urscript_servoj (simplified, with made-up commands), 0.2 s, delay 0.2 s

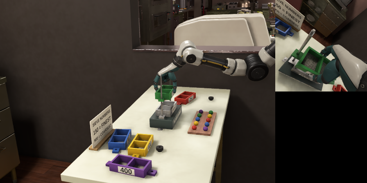R joints 28 23 81 7 -75 24, 566 -438 918, 0 1 -100, 89 -46 0, 66, tips 14 6 124, 24 87 125, 6 87 125, -10 43 56, -22 42 51. Torso joints 394. Base. Camera 880 961 1375, -12 -94 -31, -99 14 -5
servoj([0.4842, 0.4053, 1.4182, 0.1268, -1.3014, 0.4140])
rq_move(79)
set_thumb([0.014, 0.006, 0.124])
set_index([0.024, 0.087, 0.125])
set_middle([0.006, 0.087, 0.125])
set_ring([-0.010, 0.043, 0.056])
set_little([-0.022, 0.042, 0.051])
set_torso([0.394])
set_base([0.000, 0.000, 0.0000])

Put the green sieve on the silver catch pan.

servoj([0.4510, 0.3715, 1.3044, 0.0948, -1.1523, 0.4172])
rq_move(118)
set_thumb([0.017, 0.041, 0.119])
set_index([0.023, 0.068, 0.123])
set_middle([0.006, 0.072, 0.123])
set_little([-0.021, 0.041, 0.051])
set_base([0.000, 0.000, -0.0001])
